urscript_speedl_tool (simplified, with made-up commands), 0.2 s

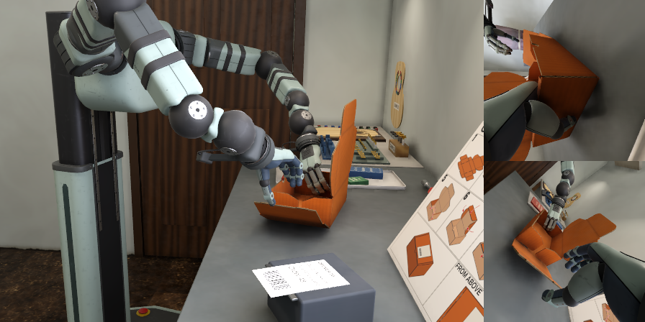R 75 272 842, 26 94 22, 54 -33 78, 59, tips 13 8 104, 18 87 105, 4 72 105, -10 74 102. L 207 370 1153, 46 87 -15, 30 1 95, 3, tips 12 -31 102, 20 -46 103, 4 -48 103, -10 -50 101. Base. Camera 390, 0 25 97, 100 -1 0

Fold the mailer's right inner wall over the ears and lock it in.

right: speedl(in_tool([0.005, -0.026, 0.007, -0.12, 0.04, 0.03]), a=5)
right: rq_move(86)
right: set_thumb([0.000, 0.010, 0.000])
right: set_index([0.000, 0.000, 0.000])
right: set_middle([0.000, -0.015, 0.000])
right: set_ring([0.000, -0.017, 0.000])
left: speedl(in_tool([0.000, 0.000, 0.000, 0.00, 0.00, 0.00]), a=5)
left: rq_move(253)
left: set_thumb([0.000, 0.000, 0.000])
left: set_index([0.000, 0.000, 0.000])
left: set_middle([0.000, 0.000, 0.000])
left: set_ring([0.000, 0.000, 0.000])
set_base([0.000, 0.000, 0.00])
